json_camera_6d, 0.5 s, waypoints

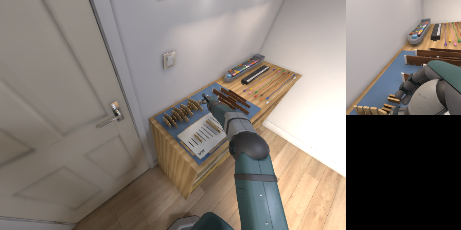R 207 -95 946, -51 4 86, 75 -46 47, 14, tips 15 32 124, 22 61 125, 4 61 125. Base. Head 52 49. Camera 1562, 0 -66 -75
{"arm": {"position": [0.207, -0.095, 0.946], "rotation": [-0.409, -0.888, -0.208, 0.753, -0.458, 0.472], "gripper": 0.014, "thumb": [0.015, 0.032, 0.124], "index": [0.022, 0.061, 0.125], "middle": [0.004, 0.061, 0.125]}, "base": [0.000, 0.000, 0.000], "head": [0.900, 0.849]}

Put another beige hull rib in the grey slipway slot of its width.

{"arm": {"position": [0.180, -0.093, 0.983], "rotation": [-0.413, -0.885, -0.216, 0.739, -0.464, 0.488], "gripper": 0.014, "thumb": [0.015, 0.032, 0.124], "index": [0.022, 0.061, 0.125], "middle": [0.004, 0.062, 0.125]}, "base": [0.000, 0.000, 0.001], "head": [0.899, 0.849]}
